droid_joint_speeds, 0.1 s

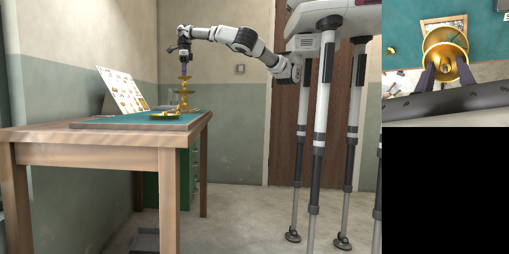R joints -54 109 77 83 73 104 -44, 778 91 1022, 1 0 -100, 18 -98 0, 39. Torso joints 543. Base. Camera 478 1279 894, 21 -97 -12, -98 -22 0

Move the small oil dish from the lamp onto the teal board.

[0.01, 0.01, 0.00, -0.03, -0.01, 0.01, 0.01, 0.89, -0.001, 0.000, 0.000, 0.00]
